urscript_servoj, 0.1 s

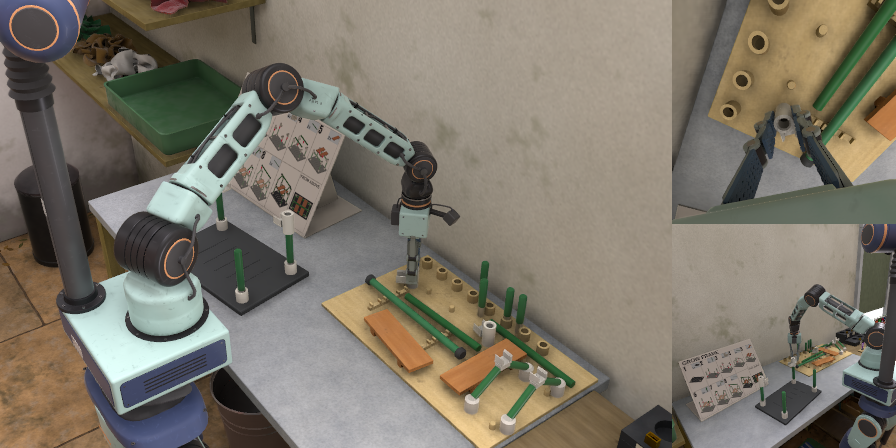R joints -21 56 -34 83 36 52 22, 605 -6 899, 0 0 -100, -72 -70 0, 25. Torso joints 425. Base. Camera -367 -1116 2012, 47 68 -56, 82 -57 -1
servoj([-0.3654, 0.9836, -0.5913, 1.4544, 0.6303, 0.8994, 0.3803])
rq_move(209)
set_torso([0.425])
set_base([0.000, 0.000, 0.0000])

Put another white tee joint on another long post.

servoj([-0.3887, 0.9229, -0.6096, 1.4719, 0.5976, 0.9382, 0.3872])
rq_move(255)
